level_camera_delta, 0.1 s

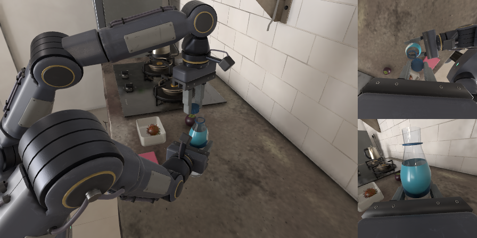R 75 467 579, 45 14 88, 89 0 -45, 54. L 45 328 558, 0 100 0, -73 0 -68, 31. Camera 586, 1 55 83, 100 -2 0

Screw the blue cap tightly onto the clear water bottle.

R486505499500500500495 L502512501500501500469
